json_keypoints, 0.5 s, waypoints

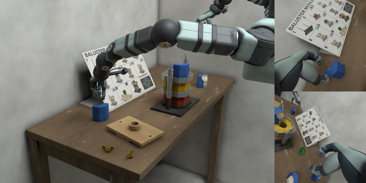R 434 -293 322, 1 0 -100, 94 34 1, 38, tips 13 14 104, 20 64 105, 5 65 105, -8 34 55. L 654 295 121, 0 -1 -100, -87 49 -1, 41, tips 13 -13 104, 20 -66 105, 5 -66 105, -8 -34 55. Base. Camera -103 1221 598, 49 -79 -36, -85 -53 0
{"right": {"points": [432.6, -293.4, 442.4, 406.5, -303.3, 322.2, 460.6, -283.5, 322.6], "thumb": [12.7, 14.1, 104.4], "index": [19.8, 64.3, 105.2], "middle": [5.0, 64.5, 104.8], "ring": [-8.3, 33.6, 55.2]}, "left": {"points": [653.9, 296.5, 241.0, 627.4, 310.1, 120.8, 680.5, 279.8, 121.2], "thumb": [12.8, -12.6, 104.3], "index": [20.3, -66.4, 105.4], "middle": [5.4, -66.4, 105.4], "ring": [-8.1, -33.6, 55.2]}, "base": [0.0, 0.0, 0.000]}

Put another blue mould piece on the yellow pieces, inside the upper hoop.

{"right": {"points": [432.6, -293.2, 442.4, 406.5, -303.2, 322.2, 460.5, -283.4, 322.6], "thumb": [12.8, 14.0, 104.4], "index": [19.9, 63.8, 105.2], "ring": [-8.3, 33.6, 55.3]}, "left": {"points": [655.1, 295.0, 206.0, 628.6, 308.9, 85.8, 681.5, 278.2, 86.2], "thumb": [12.8, -13.7, 104.3], "index": [20.3, -65.5, 105.4], "middle": [5.4, -65.4, 105.4], "ring": [-8.1, -33.6, 55.3]}, "base": [0.0, -0.1, 0.000]}
